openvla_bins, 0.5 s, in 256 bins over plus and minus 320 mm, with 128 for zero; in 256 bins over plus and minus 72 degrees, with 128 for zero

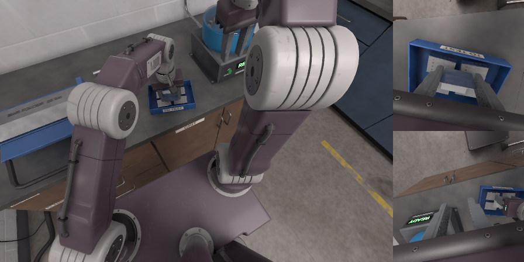R 102 -223 483, 0 37 93, -89 42 -17, 38. L -109 -145 708, -3 31 95, -98 16 -9, 59. Camera 624, 0 -46 -89

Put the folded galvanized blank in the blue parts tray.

128 128 128 128 128 128 87 128 129 129 128 128 128 186
